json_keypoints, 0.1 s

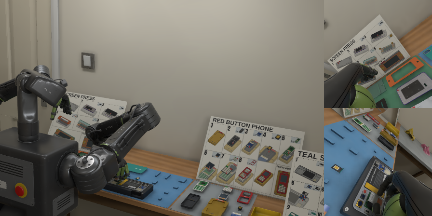R 408 -105 34, 0 0 -100, -5 -100 0, 7, tips 18 31 107, 18 62 108, 6 45 65, -10 41 58, -22 41 52. L 472 236 246, 0 0 -100, -100 0 0, 96, tips 15 12 123, 21 -106 124, 4 -106 125, -13 -107 122, -28 -104 102. Base. Camera -855 -837 726, 89 39 -25, 41 -91 6
{"right": {"points": [407.8, -104.9, 154.1, 408.5, -91.2, 34.1, 407.2, -118.5, 34.1], "thumb": [17.8, 30.9, 106.6], "index": [18.4, 61.9, 108.1], "middle": [6.3, 44.6, 64.7], "ring": [-10.3, 41.4, 57.9], "little": [-21.6, 41.1, 52.4]}, "left": {"points": [472.4, 236.2, 366.3, 414.1, 236.0, 246.4, 530.1, 236.2, 246.2], "thumb": [15.0, 12.0, 123.1], "index": [21.1, -105.6, 124.2], "middle": [4.0, -106.2, 125.3], "ring": [-12.6, -106.9, 121.5], "little": [-28.2, -104.4, 102.2]}, "base": [0.0, 0.0, 0.000]}

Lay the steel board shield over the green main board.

{"right": {"points": [401.6, -99.2, 150.5, 401.6, -89.0, 30.6, 400.7, -109.0, 30.5], "thumb": [17.9, 32.7, 104.9], "index": [19.0, 57.9, 106.5], "middle": [6.3, 44.7, 64.8], "ring": [-10.0, 41.3, 58.1], "little": [-21.1, 40.6, 52.5]}, "left": {"points": [472.6, 235.7, 366.2, 414.3, 235.7, 246.4, 530.3, 235.8, 246.0]}, "base": [-0.2, 0.2, 0.000]}
